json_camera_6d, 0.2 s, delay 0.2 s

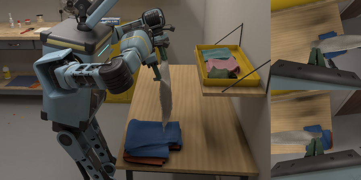R 103 -62 1294, 38 83 42, 1 45 -89, 5. L 152 -168 1505, 31 92 24, -56 39 -73, 4. Base. Camera 1717, -4 -89 -45
{"right": {"position": [0.103, -0.062, 1.294], "rotation": [0.925, -0.345, -0.158, 0.015, 0.448, -0.894], "gripper": 0.005}, "left": {"position": [0.152, -0.168, 1.505], "rotation": [0.766, -0.094, -0.636, -0.560, 0.387, -0.732], "gripper": 0.004}, "base": [0.000, 0.000, 0.000]}

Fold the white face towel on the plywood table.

{"right": {"position": [0.102, -0.064, 1.295], "rotation": [0.925, -0.347, -0.158, 0.014, 0.446, -0.895], "gripper": 0.007}, "left": {"position": [0.151, -0.169, 1.506], "rotation": [0.764, -0.096, -0.638, -0.562, 0.386, -0.732], "gripper": 0.001}, "base": [-0.065, 0.049, 0.023]}
